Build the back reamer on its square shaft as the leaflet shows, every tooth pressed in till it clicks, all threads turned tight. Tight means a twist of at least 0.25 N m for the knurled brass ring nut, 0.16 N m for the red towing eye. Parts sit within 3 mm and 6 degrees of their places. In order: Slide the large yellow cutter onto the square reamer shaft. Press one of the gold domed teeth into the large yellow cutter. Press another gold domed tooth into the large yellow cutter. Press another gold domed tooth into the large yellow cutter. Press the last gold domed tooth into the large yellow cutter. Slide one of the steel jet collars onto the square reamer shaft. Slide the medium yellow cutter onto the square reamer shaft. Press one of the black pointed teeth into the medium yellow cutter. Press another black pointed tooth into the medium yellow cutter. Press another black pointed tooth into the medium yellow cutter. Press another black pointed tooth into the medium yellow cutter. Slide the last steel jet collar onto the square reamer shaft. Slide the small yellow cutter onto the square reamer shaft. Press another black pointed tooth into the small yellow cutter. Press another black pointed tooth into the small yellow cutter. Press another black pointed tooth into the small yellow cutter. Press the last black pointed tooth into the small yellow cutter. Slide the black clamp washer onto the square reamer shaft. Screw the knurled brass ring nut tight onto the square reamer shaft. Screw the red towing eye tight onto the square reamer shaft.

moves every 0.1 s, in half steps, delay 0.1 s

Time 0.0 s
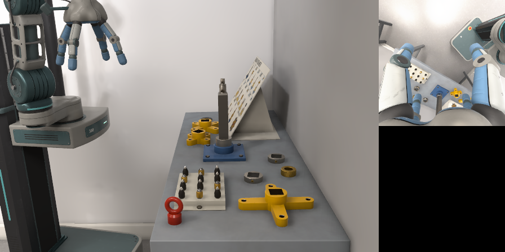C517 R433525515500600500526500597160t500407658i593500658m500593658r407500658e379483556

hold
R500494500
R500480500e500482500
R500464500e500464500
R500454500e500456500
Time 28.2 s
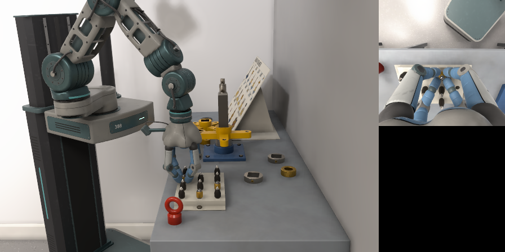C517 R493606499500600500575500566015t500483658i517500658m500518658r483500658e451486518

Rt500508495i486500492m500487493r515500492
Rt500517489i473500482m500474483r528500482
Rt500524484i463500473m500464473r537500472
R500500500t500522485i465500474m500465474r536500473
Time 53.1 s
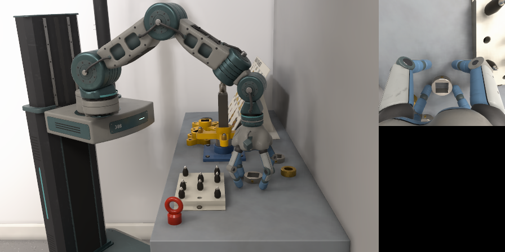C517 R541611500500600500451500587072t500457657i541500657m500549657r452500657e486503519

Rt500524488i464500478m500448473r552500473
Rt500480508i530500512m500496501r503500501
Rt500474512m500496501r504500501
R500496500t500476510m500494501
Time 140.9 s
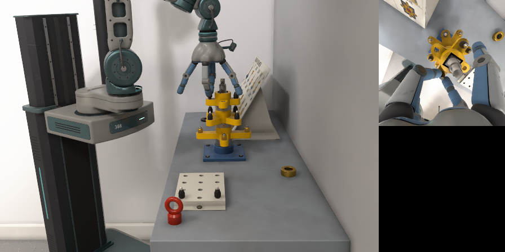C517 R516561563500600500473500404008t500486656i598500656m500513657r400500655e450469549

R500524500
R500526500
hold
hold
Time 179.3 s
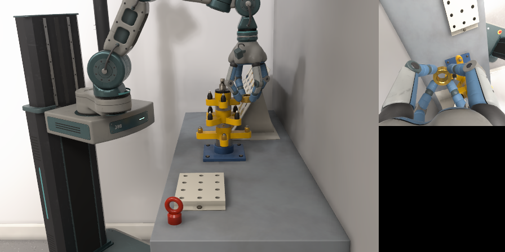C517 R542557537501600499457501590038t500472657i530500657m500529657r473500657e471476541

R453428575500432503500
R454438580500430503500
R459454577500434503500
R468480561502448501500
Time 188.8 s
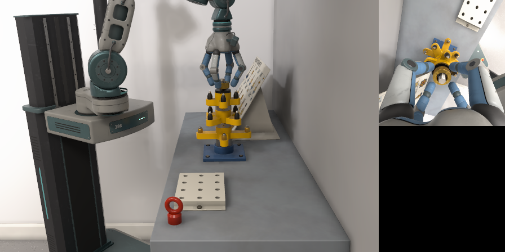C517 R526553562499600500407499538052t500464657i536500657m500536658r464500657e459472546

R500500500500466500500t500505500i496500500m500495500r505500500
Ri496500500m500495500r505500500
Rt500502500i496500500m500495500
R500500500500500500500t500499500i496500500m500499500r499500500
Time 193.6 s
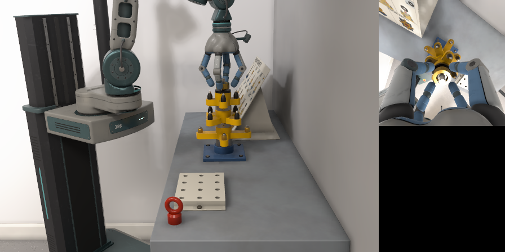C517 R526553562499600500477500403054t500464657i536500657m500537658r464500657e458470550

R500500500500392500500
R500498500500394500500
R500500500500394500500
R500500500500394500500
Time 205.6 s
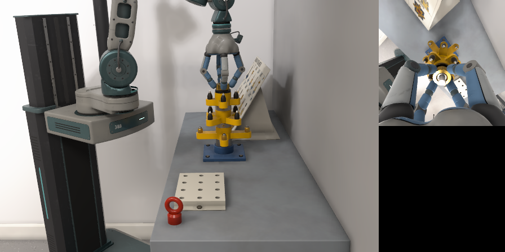C517 R526554562499600500495500400038t500471657i529500657m500528657r472500657e458470549

R502498504501608498500
R502498504501608498500
R502498501500602500500t500511496i483500493m500481492r518500492
R502498501500578500500t500504499i494500498m500493498r506500498
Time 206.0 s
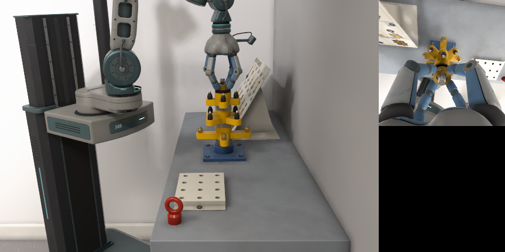C517 R526554562500600500425500434038t500471657i529500657m500528657r472500657e458470550

R502498501500550500500t500499500i501500500m500501500r499500500
R502498501500524500500t500497500i503500500m500503500r497500500
R502500501500508500500t500495500i505500500m500505500r495500500
R500500500t500494500i505500500m500507499r493500500
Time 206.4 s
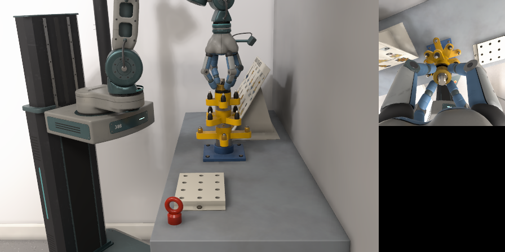C517 R527554563500600500408500461043t500469657i532500657m500531658r470500657e458469551

Rt500496500m500507499
R500500500500492500500m500504499
R500500500500454500500m500501500
R500500500500412500500
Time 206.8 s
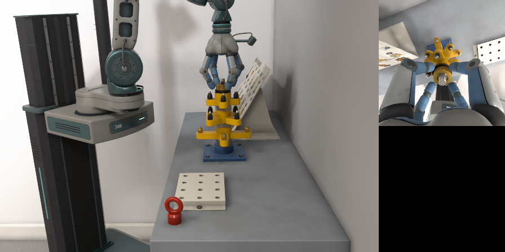C517 R527554563500600500411500455054t500464657i536500657m500537657r464500657e458469551

R498500499500392500500e501502486
R500500500501388498500
R498500499501388498500
R500500500500388500500
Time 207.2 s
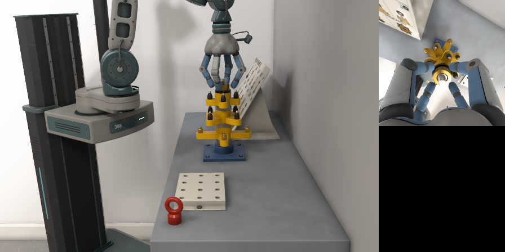C517 R527554562500600500469500405054t500464657i536500657m500537657r464500657e458470549

R502500501500388500500
R501500498500388500500
R498498499500388500500
R500500500500388500500
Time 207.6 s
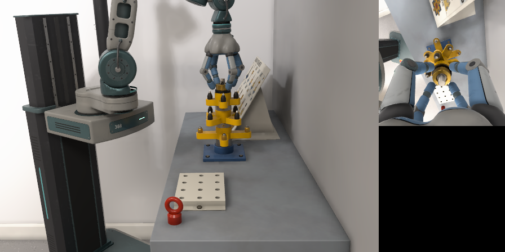C517 R527554562500600500549500413054t500464657i537500657m500537657r464500657e458470548

R500500500500388500500
R500500500500388500500
R500500500500388500500
R500500500500388500500
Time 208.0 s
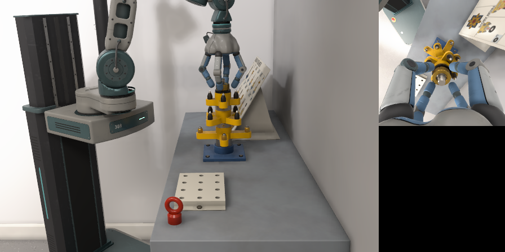C517 R527554563500600500598500478054t500464657i537500657m500537657r464500657e458470547

R500500500500388500500
R500500500500388500500
R500500500500388500500
R500500500500390500500
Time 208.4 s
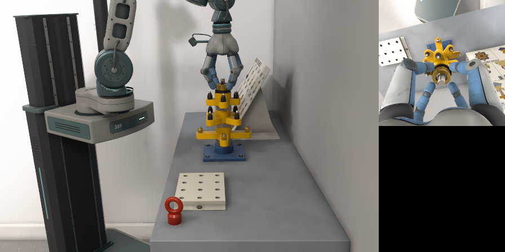C517 R527554562500600500582500558054t500464657i537500657m500537657r464500657e459471547

R499500502498390499500
R499500502500392497500t500504500i495500500m500495500r505500500
R498500499500410500500
R500500497500436500500m500495500
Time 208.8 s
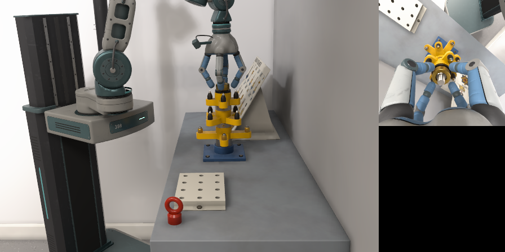C517 R527554563500600500516500599050t500466657i535500657m500535657r465500657e458471547

R502500501500466500500t500504500i495500500m500495500r505500500
R500498500500488500500i495500500m500495500r505500500
R500498500t500504500i495500500m500495500r505500500
R500500500t500498500i501500500m500498500r499500500
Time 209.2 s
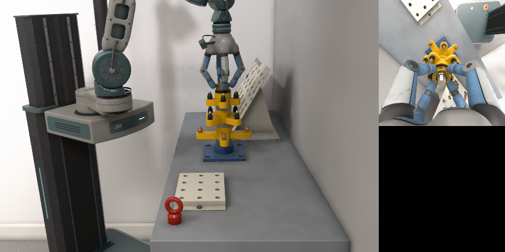C517 R527554562500600500493500600041t500469657i530500658m500530658r470500658e458471546

R500500500500508500500t500505498i491500496m500491496r509500496
R500500500500540500500t500511495i481500492m500483492r518500492
R500500500500576500500t500516493i475500488m500476488r525500488
R500500500500594500500t500515494m500477489e500504497
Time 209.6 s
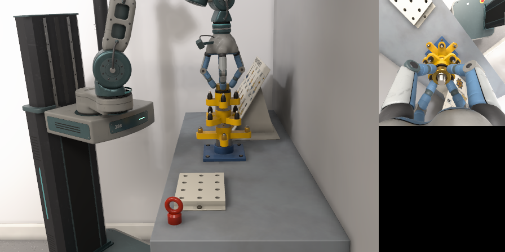C517 R527554563500600500513500599038t500470656i529500657m500528657r471500657e459471547

R500498500500598500500
R500498500500598500500
R500498500500598500500
R500498500500596500500
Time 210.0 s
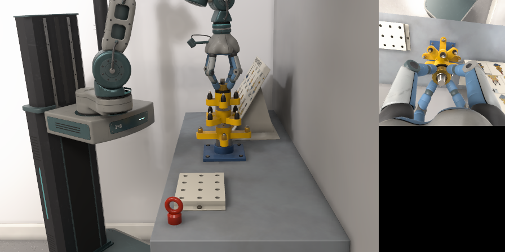C517 R527554562500600500575500566038t500471656i528500657m500528657r472500657e458471546

R500498500500596500500
R499498502500598500500
R499498502502598501500
R499498502502596501500
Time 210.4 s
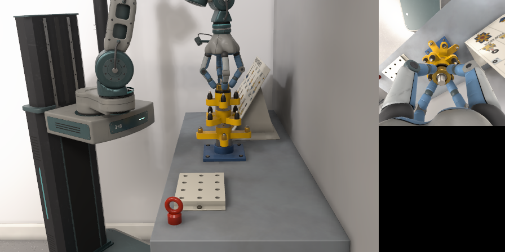C517 R527555562500600500600500499038t500471656i528500657m500528657r471500657e458471547

R499498502500596500500
R499498502500596500500
R498498503500596500500
R498498503500588500500
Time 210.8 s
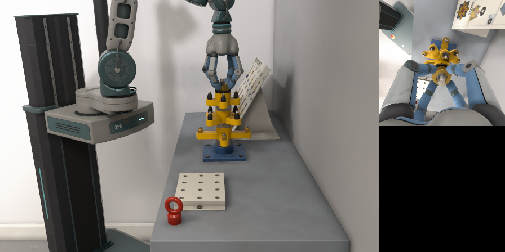C517 R527555562500600500575500434038t500471656i528500657m500528657r471500657e458470548

R499498504500578500500
R499498504500566500500e501500496
R499498504500558500500
R500498503501550498500
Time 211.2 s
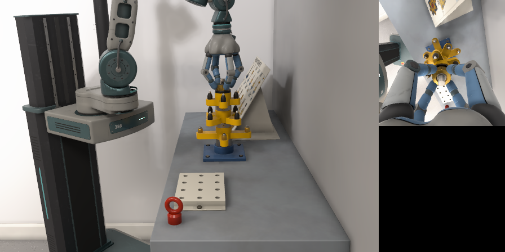C517 R527555562500600500528500404038t500471656i528500657m500528657r472500657e459470548

R500498503503544500500
R499498504500540500500
R499498504500538500500
R499498504500536500500
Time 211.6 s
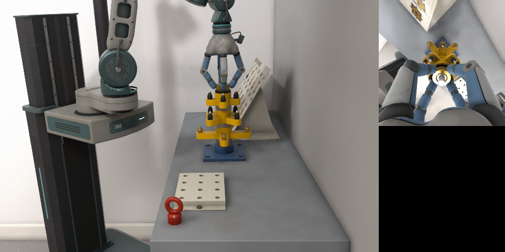C517 R527555562500600500495500400038t500471656i528500657m500528657r472500657e459470548

R500498503501532498500
R500498503500530500500
R500498503500528500500
R500498503500526500500
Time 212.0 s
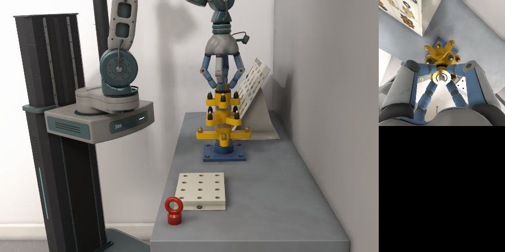C517 R527555562500600500472500404038t500471656i528500657m500528657r472500657e458470549

R500498503501524498500
R500498503501522498500
R500498503500520500500
hold
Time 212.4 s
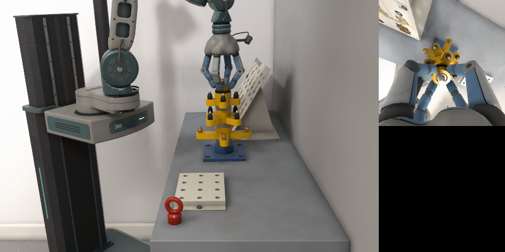C517 R526555562500600500457500410038t500471656i528500657m500528657r472500657e458470549

R500498503500506500500
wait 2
Rt500510496i482499492m500483492r518499492
R500496503t500503499i494500498m500494498r506500498
Rt500499500i501500500m500501500r499500500
Rt500497500i503500500m500503500r497500500
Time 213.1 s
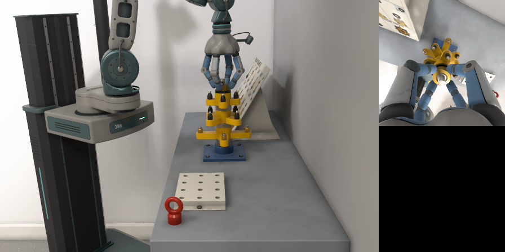C517 R526555562500600500453500411039t500471656i529500657m500528657r471500657e458470549

Rt500495500i505500500m500504500r495500500
Rt500492501i508500500m500508500r491500500
Rt500494501m500509500r493500500
Rm500505500
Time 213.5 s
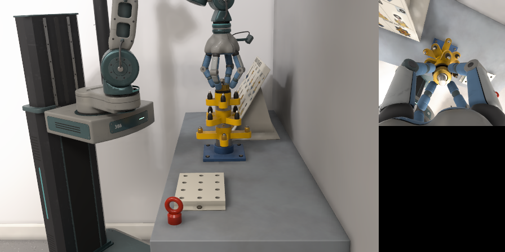C517 R527554563500600500453500412049t500465657i534500657m500534657r466500657e458470549

hold
R500488500
R498470499i499500500m500499500
R495452486500496500500
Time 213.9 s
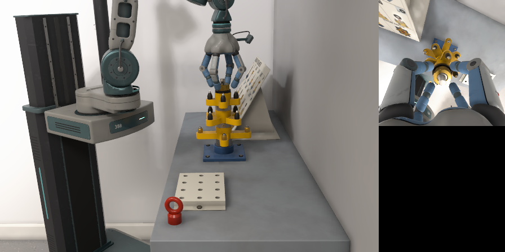C517 R527553563500600500453500412058t500462657i539500657m500539657r462500657e458470549

R492438470500488500500
R485450445500468500500
R477474422500442500500
R472500406500428500500
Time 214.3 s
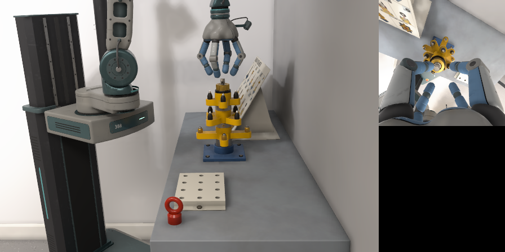C517 R525542556500600500463500407057t500462657i538500657m500538657r462500657e453469547

R470516402500424500500
R470526402499424502500
R469532403499424502500
R469536403500426500500
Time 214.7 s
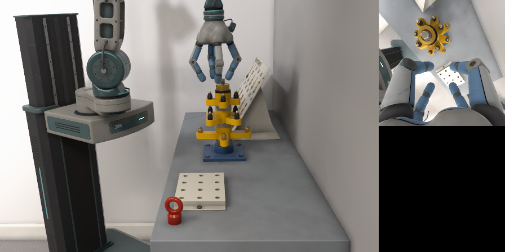C517 R518545536500600500517500402057t500462657i538500657m500538657r462500657e447469541

R469540403500426500500
R467542405498426499500
R466544407498426499500
R466546407498426499500
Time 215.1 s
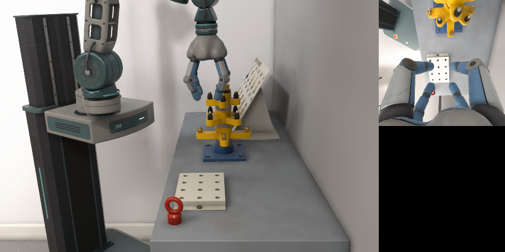C517 R512553515500600501567501425057t500462657i538500657m500538657r462500657e445470534

R468548408498426499500
R467550409498426499500
R467550409497426500500
R467550409497426500500e502524452
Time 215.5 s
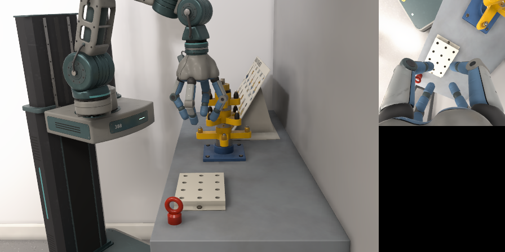C517 R504564495500600501596500471057t500462657i538500657m500538657r462500657e445472526

R467552412500426500500
R464554413500426500500
R466556414498424499500
R467556419498424499500
